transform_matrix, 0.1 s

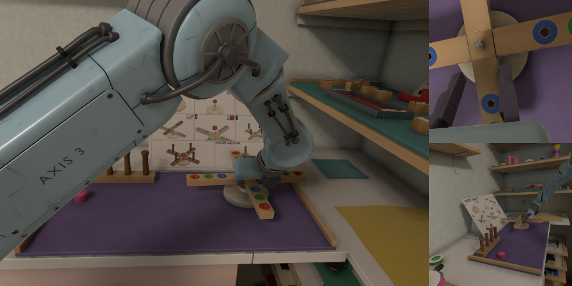R 517 -472 78, 61 5 -79, 8 -100 0, 45. Camera -78 -294 418, 92 -9 -38, -8 -100 5
matrix: 0.790 0.085 0.607 0.517 0.069 -0.996 0.050 -0.472 0.609 0.003 -0.793 0.078; gripper: 0.045

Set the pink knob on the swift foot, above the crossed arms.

matrix: 0.793 0.089 0.603 0.507 0.073 -0.996 0.052 -0.468 0.605 0.003 -0.796 0.094
